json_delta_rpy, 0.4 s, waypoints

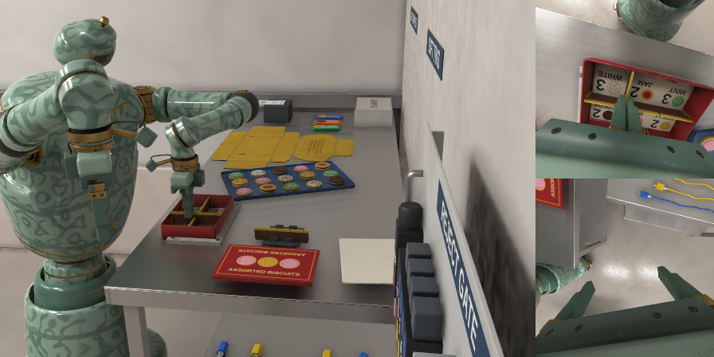R 641 -437 269, 0 1 -100, 71 -70 -1, 110. L 430 36 48, 0 1 -100, -35 94 1, 2. Base. Camera 1315 -1041 651, -48 80 -35, 86 50 -3

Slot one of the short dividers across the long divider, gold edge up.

{"right": {"position": {"x": -0.1, "y": 0.1, "z": 0.0}}, "left": {"position": {"x": -0.3, "y": -0.1, "z": -12.1}, "grip": 0.00}, "base": {"forward": -0.1, "left": 0.0, "turn_left": 0.0}}
